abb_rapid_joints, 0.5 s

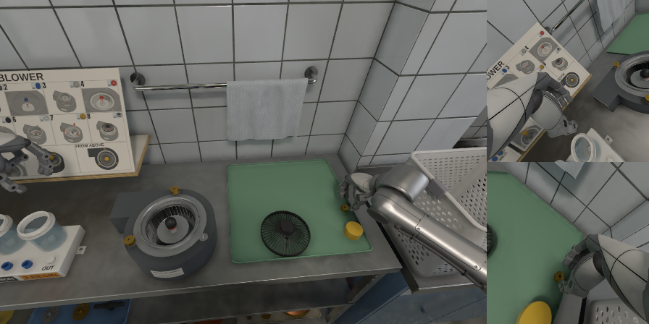R joints 7 55 -23 118 31 -66 40, 560 -390 53, -1 0 -100, 100 4 -1, 32, tips 15 26 134, 26 75 135, 7 75 135, -11 43 71. L joints 37 107 -45 129 82 -38 26, 530 437 278, 0 0 -100, -94 34 0, 40, tips 14 -22 134, 25 -79 135, 7 -79 135, -11 -43 71. Torso joints 749. Base. Camera 136 -7 663, 72 -7 -69, -9 -100 0
T_ROB_R: MoveAbsJ [7.1,55.4,-22.8,118.4,30.9,-65.5,39.6], vmax, fine, tool0;
T_ROB_R: g_MoveTo 32.0;
T_ROB_R: Set_thumb [14.6,26.4,133.8];
T_ROB_R: Set_index [25.5,74.6,135.5];
T_ROB_R: Set_middle [7.1,74.8,135.3];
T_ROB_R: Set_ring [-10.7,43.4,71.1];
T_ROB_L: MoveAbsJ [37.0,106.8,-45.4,128.9,81.9,-38.1,26.4], vmax, fine, tool0;
T_ROB_L: g_MoveTo 40.2;
T_ROB_L: Set_thumb [14.0,-22.4,133.7];
T_ROB_L: Set_index [25.2,-78.8,135.0];
T_ROB_L: Set_middle [6.9,-78.8,135.1];
T_ROB_L: Set_ring [-11.0,-43.1,71.4];
Set_torso [749.3];
Set_base [0.0,0.0,0.0];

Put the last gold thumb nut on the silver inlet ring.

T_ROB_R: MoveAbsJ [6.1,53.3,-24.1,115.3,28.5,-62.5,38.6], vmax, fine, tool0;
T_ROB_R: Set_thumb [14.9,26.4,133.8];
T_ROB_R: Set_index [25.6,74.0,135.6];
T_ROB_R: Set_middle [7.0,74.4,135.3];
T_ROB_R: Set_ring [-10.8,43.7,71.3];
T_ROB_L: g_MoveTo 40.6;
T_ROB_L: Set_thumb [14.3,-22.4,133.6];
T_ROB_L: Set_middle [6.9,-78.7,135.1];
T_ROB_L: Set_ring [-11.0,-43.9,70.6];
